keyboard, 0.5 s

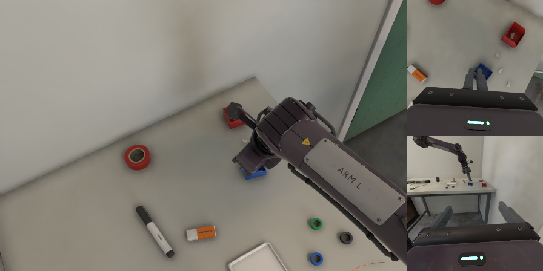R 640 715 731, -93 7 -37, -37 -10 92, 110. L 40 756 430, -28 93 25, 67 0 74, 7. Camera 825, -6 83 55, 100 7 0

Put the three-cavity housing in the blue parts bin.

L> d26 f6 s1 e11 x7
